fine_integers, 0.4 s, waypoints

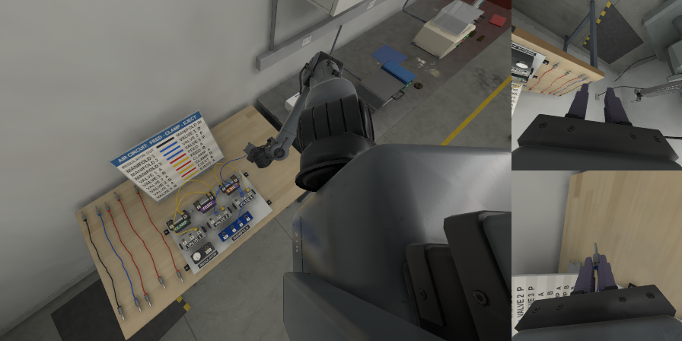R 214 -518 141, 28 -59 -75, -79 30 -53, 12. L 301 277 215, 68 -1 -73, 19 97 16, 31. Base. Head -87 67. Camera 163 -58 965, 2 -39 -92, -100 -5 0
21425,-51799,14119,14765,-24765,10737,1242,30118,27666,21501,2993,23712,1032,3122,0,0,0,-15186,11732

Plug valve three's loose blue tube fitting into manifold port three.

20799,-39815,18119,11100,-31676,8943,0,30106,27672,21604,2989,23713,1040,3122,10,-5,0,-15186,11732
